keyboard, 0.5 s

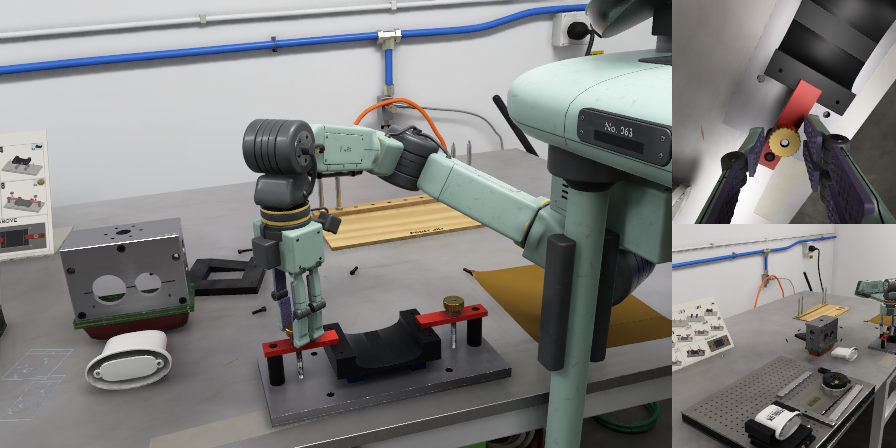R -80 411 729, 0 100 0, 67 0 -74, 38. Base. Camera 516, -2 35 94, 100 6 0

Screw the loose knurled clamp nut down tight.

> x18
